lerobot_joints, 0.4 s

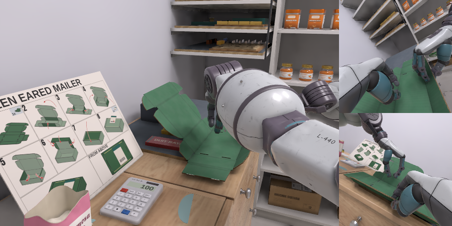R joints 24 38 -46 131 -13 -56 61, 533 -26 45, 38 27 -88, 90 12 42, 0, tips 23 49 151, 30 68 155, 6 70 154. L joints 56 45 -51 111 70 -48 -17, 636 41 97, 12 -23 -97, -42 87 -26, 12, tips 22 -41 153, 30 -74 155, 6 -74 154. Torso joints 511. Base. Camera 404 890 422, 41 -86 -31, -90 -43 1
{"right_j1.pos": 23.7, "right_j2.pos": 37.5, "right_j3.pos": -45.6, "right_j4.pos": 131.5, "right_j5.pos": -13.1, "right_j6.pos": -56.3, "right_j7.pos": 61.2, "right_grip.pos": 0, "right_thumb_x.pos": 23.0, "right_thumb_y.pos": 49.0, "right_thumb_z.pos": 151.0, "right_index_x.pos": 29.9, "right_index_y.pos": 68.4, "right_index_z.pos": 154.9, "right_middle_x.pos": 5.5, "right_middle_y.pos": 69.6, "right_middle_z.pos": 154.3, "left_j1.pos": 56.4, "left_j2.pos": 44.7, "left_j3.pos": -51.3, "left_j4.pos": 111.5, "left_j5.pos": 69.8, "left_j6.pos": -48.4, "left_j7.pos": -16.7, "left_grip.pos": 10, "left_thumb_x.pos": 21.7, "left_thumb_y.pos": -41.5, "left_thumb_z.pos": 153.5, "left_index_x.pos": 29.8, "left_index_y.pos": -74.2, "left_index_z.pos": 154.9, "left_middle_x.pos": 5.9, "left_middle_y.pos": -74.0, "left_middle_z.pos": 154.4, "t1.pos": 511.1, "forward.pos": 0.0, "left.pos": 0.0, "turn_left.pos": 0.0}

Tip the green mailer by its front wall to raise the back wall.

{"right_j1.pos": 24.2, "right_j2.pos": 37.1, "right_j3.pos": -46.0, "right_j4.pos": 131.2, "right_j5.pos": -12.6, "right_j6.pos": -57.1, "right_j7.pos": 60.8, "right_grip.pos": 0, "right_thumb_x.pos": 24.4, "right_thumb_y.pos": 75.6, "right_thumb_z.pos": 138.2, "right_index_x.pos": 29.2, "right_index_y.pos": 54.1, "right_index_z.pos": 149.6, "right_middle_x.pos": 6.3, "right_middle_y.pos": 62.9, "right_middle_z.pos": 152.4, "left_j1.pos": 56.2, "left_j2.pos": 44.9, "left_j3.pos": -51.3, "left_j4.pos": 111.2, "left_j5.pos": 70.3, "left_j6.pos": -48.2, "left_j7.pos": -17.3, "left_grip.pos": 11, "left_thumb_x.pos": 21.7, "left_thumb_y.pos": -41.3, "left_thumb_z.pos": 153.5, "left_index_x.pos": 29.8, "left_index_y.pos": -74.8, "left_index_z.pos": 155.0, "left_middle_x.pos": 5.9, "left_middle_y.pos": -74.1, "left_middle_z.pos": 154.5, "t1.pos": 512.0, "forward.pos": 0.0, "left.pos": 0.0, "turn_left.pos": 0.0}
